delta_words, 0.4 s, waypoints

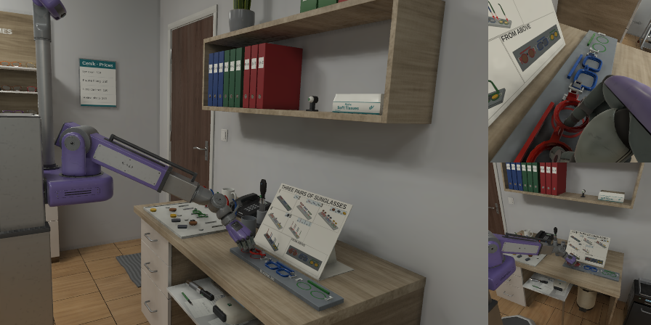R 49 578 1446, 35 91 24, 56 0 -83, 9, tips 16 26 122, 15 68 123, 7 33 78, -8 30 71, -17 31 63. Base. Camera 618, 1 15 99, 100 -4 0

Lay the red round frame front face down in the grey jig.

R right 2 down 7 away 1 ccw 1 tipleft 1 close 9t501505499i501494499m500500500r500500499l501500501 B500500500
